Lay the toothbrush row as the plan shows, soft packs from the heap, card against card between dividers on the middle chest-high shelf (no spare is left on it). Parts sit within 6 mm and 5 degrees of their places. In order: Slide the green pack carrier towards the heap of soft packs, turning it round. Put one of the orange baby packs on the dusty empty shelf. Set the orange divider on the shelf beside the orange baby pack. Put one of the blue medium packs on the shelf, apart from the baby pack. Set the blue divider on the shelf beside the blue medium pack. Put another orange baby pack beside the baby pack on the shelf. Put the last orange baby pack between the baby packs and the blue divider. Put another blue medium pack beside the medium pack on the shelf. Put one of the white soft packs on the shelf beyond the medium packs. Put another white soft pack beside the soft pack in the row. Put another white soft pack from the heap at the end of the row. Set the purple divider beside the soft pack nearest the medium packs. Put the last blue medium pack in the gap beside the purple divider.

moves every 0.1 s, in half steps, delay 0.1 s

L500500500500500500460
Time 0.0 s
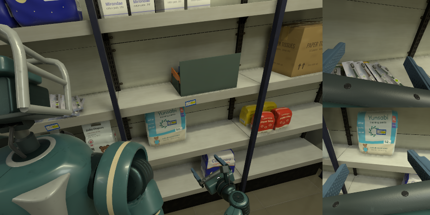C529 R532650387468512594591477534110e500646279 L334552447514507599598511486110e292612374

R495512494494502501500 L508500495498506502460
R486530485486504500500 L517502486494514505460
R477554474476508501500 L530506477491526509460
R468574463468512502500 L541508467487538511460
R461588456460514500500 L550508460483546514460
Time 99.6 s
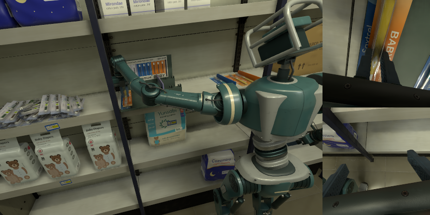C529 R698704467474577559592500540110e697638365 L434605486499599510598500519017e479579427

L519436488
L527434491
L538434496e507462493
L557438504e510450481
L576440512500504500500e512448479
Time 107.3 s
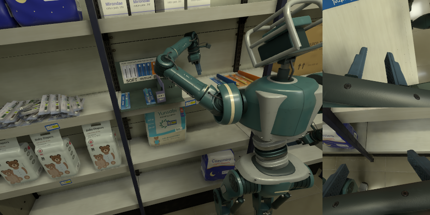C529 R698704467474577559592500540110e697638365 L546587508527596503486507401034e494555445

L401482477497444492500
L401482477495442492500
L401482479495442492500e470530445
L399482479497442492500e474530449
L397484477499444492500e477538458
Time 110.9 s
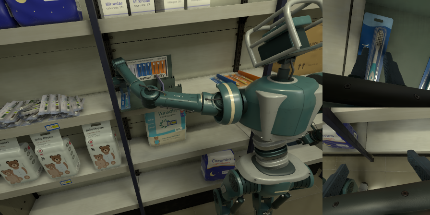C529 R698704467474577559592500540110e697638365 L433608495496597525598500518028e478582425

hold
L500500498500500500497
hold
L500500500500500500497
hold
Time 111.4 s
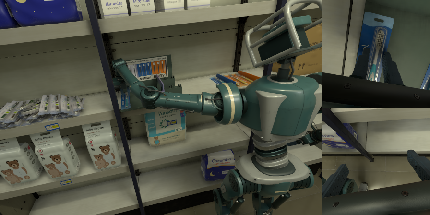C529 R698704467474577559592500540110e697638365 L433609495496597526598500518025e478582424

L500498500500500500497
L500500500
L500500500500500500497
hold
hold
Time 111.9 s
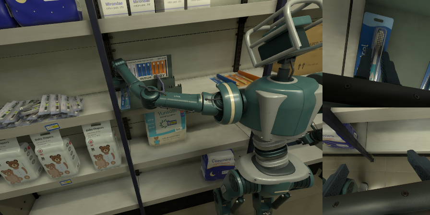C529 R698704467474577559592500540110e697638365 L433609495496597526598500518018e478582425

L500500500500500500497
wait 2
L504476498
L514450496
L543438503
L570436510
L584440513
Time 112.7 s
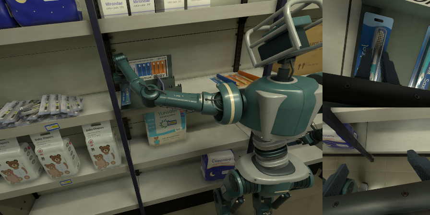C529 R698704467474577559592500540110e697638365 L438600495496597526598500518017e479580425

L592442514
L594444514
L594448516e507474509
L597454517
L601462517
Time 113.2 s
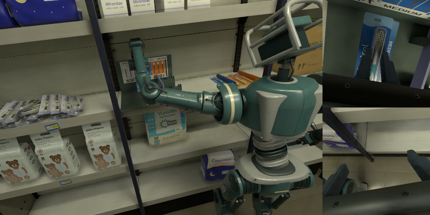C529 R698704467474577559592500540110e697638365 L462584499495596526598500518017e480576426

L605476520
L605490520500498498500
L603498523
L605502524e513474525
L604508529
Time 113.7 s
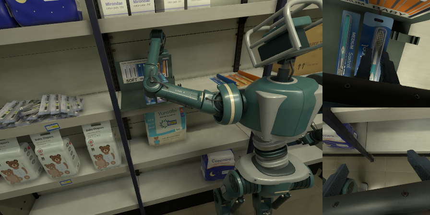C529 R698704467474577559592500540110e697638365 L491578504495596526598500519017e482571431

L604512533
L599516539
L597516541
L597518541e536468548
L599520541500500500500
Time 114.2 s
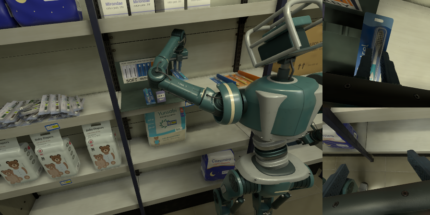C529 R698704467474577559592500540110e697638365 L519582514495597526598500519017e488564442

L597518541
L599520543
L599520543
L597518541
L597518541
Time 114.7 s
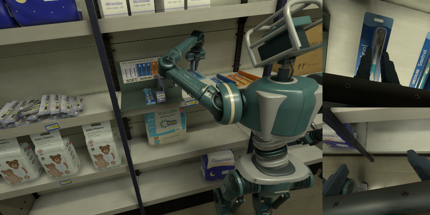C529 R698704467474577559592500540110e697638365 L546587525495597525598500519017e501557458

L593518540e568484551
L587524537
L574528530
L546536519
L519536510
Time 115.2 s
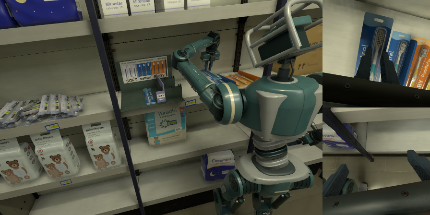C529 R698704467474577559592500540110e697638365 L571594536495597525598500519017e519554472

L504524502
hold
L498500500
hold
hold
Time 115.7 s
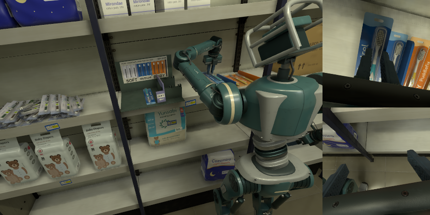C529 R698704467474577559592500540110e697638365 L574599537495596526598500519017e520556474

L500500500
L502502498
L502506496
L500510496
L500510496
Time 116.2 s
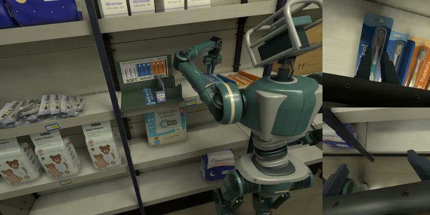C529 R698704467474577559592500540110e697638365 L574600536495596526598500519017e520556474

L501510494
L501508494
L500508496
L500510496
L502510496
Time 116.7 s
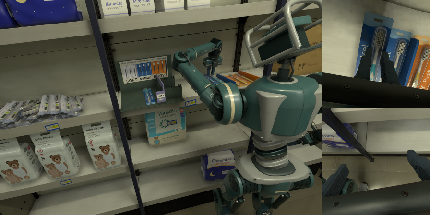C529 R698704467474577559592500540110e697638365 L574602535495596526598500519017e519557473

L502508496
L499510494
L499510494
L502508496
L502508496
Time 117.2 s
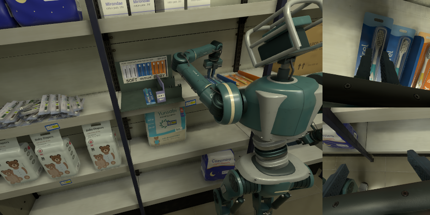C529 R698704467474577559592500540110e697638365 L574605534495597526598500519017e518558473

L502510496
L500510496
L500510496
L500510496
L500510496
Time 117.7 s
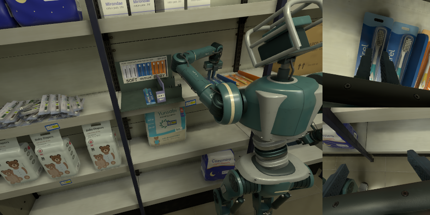C529 R698704467474577559592500540110e697638365 L574608532495596526598500519017e517559473

L500508498
L500508500
L500508500
L500508500
L500508502
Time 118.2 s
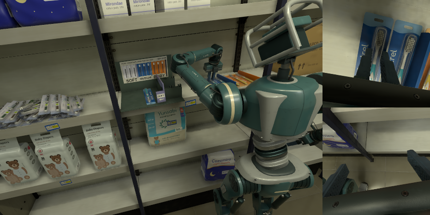C529 R698704467474577559592500540110e697638365 L574610532495597526598500519017e516560473

L500500500
hold
hold
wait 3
L504500502
L506500501
